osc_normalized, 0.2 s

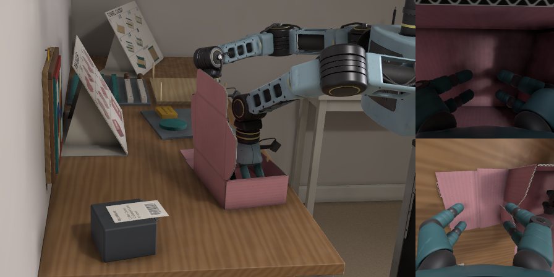R 515 -185 69, -6 30 -95, -17 94 30, 68, tips 19 -43 130, 19 42 130, -19 43 130, -19 -43 130. L 470 55 11, -1 0 -100, -18 98 1, 34, tips 19 25 110, 19 -25 110, -19 -25 109, -19 25 109. Base. Camera 814 1454 661, -16 -93 -34, -99 15 6

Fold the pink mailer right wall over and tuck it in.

[-0.008, 0.031, -0.080, 0.058, 0.017, 0.000, -0.24, 0.000, 0.000, 0.000, 0.000, 0.000, 0.000, 0.000, 0.000, 0.000, 0.000, 0.000, 0.000, -0.002, -0.001, -0.066, 0.000, 0.000, 0.000, 0.39, 0.000, 0.000, 0.000, 0.000, 0.000, 0.000, 0.000, 0.000, 0.000, 0.000, 0.000, 0.000, 0.000, 0.000, 0.000]
